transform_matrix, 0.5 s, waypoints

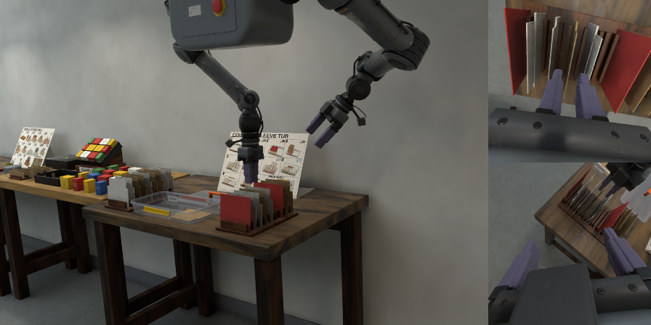R 389 71 1141, -39 56 -74, 53 79 32, 94. L 339 340 972, -6 -1 -100, 99 15 -6, 22. Base. Camera -917 -1040 1398, 65 73 -19, 74 -67 -6
right matrix: -0.757 0.528 -0.386 0.389 0.265 0.787 0.557 0.071 0.598 0.319 -0.735 1.141; gripper: 0.094
left matrix: -0.153 0.987 -0.057 0.339 0.988 0.152 -0.012 0.340 -0.003 -0.059 -0.998 0.972; gripper: 0.022
base: 0.000 0.000 0.000

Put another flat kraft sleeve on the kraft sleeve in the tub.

left matrix: -0.153 0.986 -0.061 0.336 0.988 0.153 -0.005 0.338 0.005 -0.061 -0.998 0.934
